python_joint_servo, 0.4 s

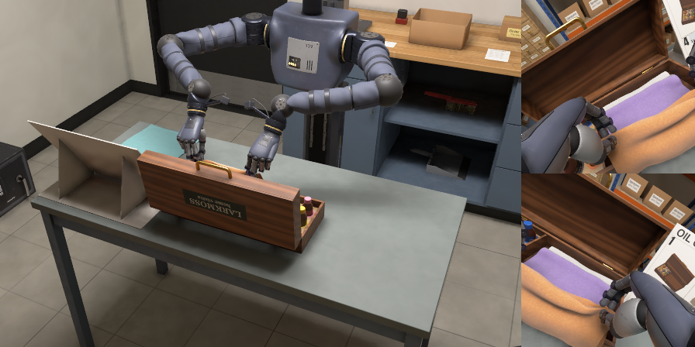R joints 86 41 -94 98 -123 56 -112, 616 -120 926, 0 17 -98, 100 7 1, 2, tips 16 41 122, 24 57 124, 7 58 124, -10 43 56, -22 42 51. L joints 91 33 -101 101 52 -62 87, 602 74 927, 2 -18 -98, -100 -7 -1, 1, tips 16 -41 122, 23 -58 124, 6 -57 124, -10 -43 56, -22 -42 51. Torso joints 670. Base. Camera 1839 814 1885, -72 -42 -56, -49 87 -1
right.servo_j([1.502, 0.713, -1.645, 1.716, -2.155, 0.983, -1.959])
right.gripper.move(0.002)
right.move_thumb(0.016, 0.041, 0.122)
right.move_index(0.024, 0.057, 0.124)
right.move_middle(0.007, 0.058, 0.124)
right.move_ring(-0.010, 0.043, 0.056)
right.move_little(-0.022, 0.042, 0.051)
left.servo_j([1.588, 0.580, -1.761, 1.754, 0.914, -1.089, 1.517])
left.gripper.move(0.001)
left.move_thumb(0.016, -0.041, 0.122)
left.move_index(0.023, -0.058, 0.124)
left.move_middle(0.006, -0.057, 0.124)
left.move_ring(-0.010, -0.043, 0.056)
left.move_little(-0.022, -0.042, 0.051)
torso.move(0.670)
base.move(0.000, 0.000, 0.000)

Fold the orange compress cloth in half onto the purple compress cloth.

right.servo_j([1.481, 0.649, -1.646, 1.574, -2.115, 0.933, -2.034])
right.gripper.move(0.000)
right.move_thumb(0.017, 0.053, 0.117)
right.move_index(0.022, 0.052, 0.122)
right.move_middle(0.006, 0.052, 0.121)
right.move_ring(-0.011, 0.043, 0.057)
left.servo_j([1.555, 0.542, -1.756, 1.628, 0.924, -1.033, 1.453])
left.gripper.move(0.000)
left.move_thumb(0.017, -0.054, 0.117)
left.move_index(0.022, -0.050, 0.121)
left.move_middle(0.005, -0.051, 0.121)
left.move_little(-0.021, -0.041, 0.052)
